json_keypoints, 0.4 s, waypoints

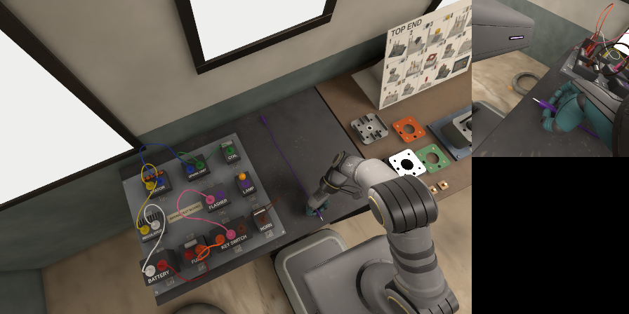R 317 34 -3, -38 -1 -93, -1 100 0, 3, tips 15 27 90, 16 49 92, 6 37 62. Base. Camera 287 291 901, 35 -9 -93, -41 -91 -6
{"arm": {"points": [361.7, 34.5, 108.6, 316.7, 22.3, -2.5, 316.4, 45.3, -2.6], "thumb": [15.1, 27.4, 90.2], "index": [15.6, 49.1, 91.6], "middle": [5.7, 36.8, 62.5]}, "base": [0.0, 0.0, 0.000]}

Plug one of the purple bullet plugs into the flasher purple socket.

{"arm": {"points": [361.6, 34.4, 107.8, 316.5, 23.7, -3.3, 316.3, 43.7, -3.4], "thumb": [15.9, 32.1, 87.5], "index": [16.4, 44.6, 88.8], "middle": [5.7, 36.9, 58.4]}, "base": [0.1, 0.0, 0.000]}
